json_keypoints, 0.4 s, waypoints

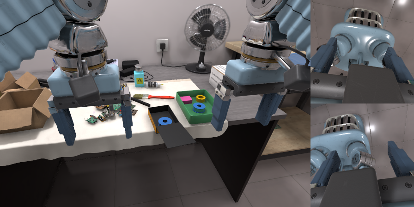R 298 -239 203, 0 0 -100, 0 -100 0, 94. L 310 45 204, 0 0 -100, 0 -100 0, 94. Camera 60 -16 415, 83 -15 -53, -18 -98 0
{"right": {"points": [298.3, -239.1, 323.2, 298.1, -182.0, 203.3, 298.2, -296.0, 203.2]}, "left": {"points": [309.7, 44.9, 323.6, 309.6, -12.1, 203.6, 309.6, 101.9, 203.6]}}

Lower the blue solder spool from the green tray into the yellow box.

{"right": {"points": [309.0, -241.1, 319.6, 310.7, -195.3, 199.5, 310.8, -287.3, 199.7]}, "left": {"points": [309.8, 44.7, 323.2, 309.7, -12.3, 203.2, 309.7, 101.7, 203.2]}}
